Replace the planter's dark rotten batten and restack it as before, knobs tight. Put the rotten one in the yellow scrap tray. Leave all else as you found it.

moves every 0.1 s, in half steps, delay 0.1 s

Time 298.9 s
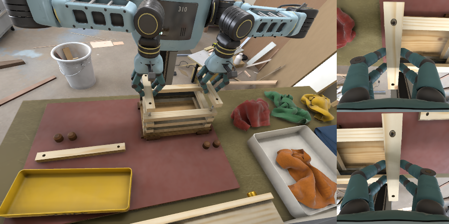C550 R494592356500600500401500483021t518482630i519519631m481519631r481482631e418544368 L549592366499600500403499477020t519519630i519482631m481482631r481519631e617542403

R428514457500592500500 L443498414500412500500
R413534449500610500500 L433502394499390498500e409480436
R406558445500622500500 L425514384499378498500
R403576444501626502500 L423530378497372499500
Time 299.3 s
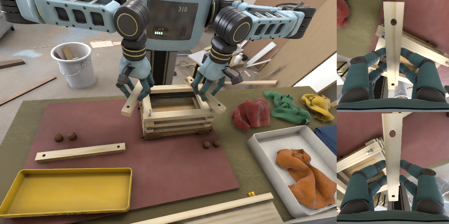C550 R483594349501600500405500532021t518482630i519519631m481519631r481482631e410544373 L541591353500600501423500436020t519519630i519482631m481482631r481519631e605540394

R407586445501622502500 L427552383498376501500
R413592449499614503500 L434574392496384501500
R430592460498592501500 L447588412496406499500
R451592474498564501500 L464594438496434499500
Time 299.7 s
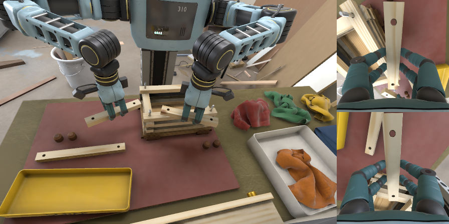C550 R466608338500600501452499588021t518482630i519519631m481519631r481482631e402551379 L528599332500600502488502401020t519519630i519482631m481482631r481519631e584542383

R475590487498536501500e500524500 L480596467496462499500
R490586495e507518489 L494596487496482501500
R500572500 L501594497
R503552501 L503590501
